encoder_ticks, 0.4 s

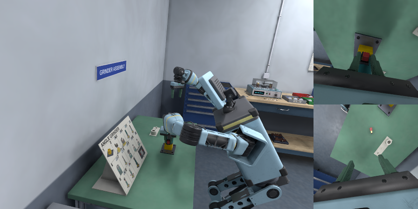R joints 159 45 -91 80 -68 116 -95, 520 -310 329, 0 1 -100, 70 72 1, 72. L joints 142 30 -106 101 -67 62 153, 515 47 89, -1 -36 -93, 100 -2 -1, 29. Torso joints 289. Base. Camera 393 1325 755, 17 -94 -30, -98 -19 7
3859,2556,1010,2957,1275,3368,963,72,3662,2386,844,3193,1291,2748,3792,29,289,0,0,2048

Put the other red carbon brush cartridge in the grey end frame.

3847,2566,1009,3001,1265,3347,986,39,3674,2395,853,3193,1304,2764,3787,29,289,0,0,2048
